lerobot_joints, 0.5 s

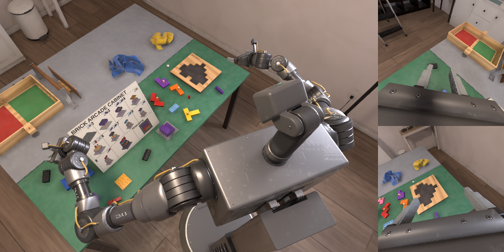R joints 42 36 -34 84 -34 -41 -115, 743 -320 285, 81 12 -57, 14 -99 0, 110. L joints 4 51 7 95 -25 -76 -92, 495 711 263, 36 70 -62, 89 -45 0, 41. Torso joints 867. Base. Camera -110 324 1297, 45 -20 -87, -35 -94 3
{"right_j1.pos": 41.8, "right_j2.pos": 35.8, "right_j3.pos": -33.7, "right_j4.pos": 83.7, "right_j5.pos": -34.0, "right_j6.pos": -40.6, "right_j7.pos": -114.9, "right_grip.pos": 100, "left_j1.pos": 3.9, "left_j2.pos": 51.3, "left_j3.pos": 7.2, "left_j4.pos": 94.8, "left_j5.pos": -25.1, "left_j6.pos": -75.9, "left_j7.pos": -91.6, "left_grip.pos": 37, "t1.pos": 866.6, "forward.pos": 0.0, "left.pos": 0.0, "turn_left.pos": 0.0}

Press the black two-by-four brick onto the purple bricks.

{"right_j1.pos": 41.8, "right_j2.pos": 35.8, "right_j3.pos": -33.7, "right_j4.pos": 83.8, "right_j5.pos": -34.0, "right_j6.pos": -40.6, "right_j7.pos": -114.9, "right_grip.pos": 100, "left_j1.pos": 13.2, "left_j2.pos": 52.5, "left_j3.pos": 4.2, "left_j4.pos": 81.1, "left_j5.pos": -22.2, "left_j6.pos": -80.5, "left_j7.pos": -89.6, "left_grip.pos": 37, "t1.pos": 866.6, "forward.pos": 0.0, "left.pos": 0.0, "turn_left.pos": 0.0}
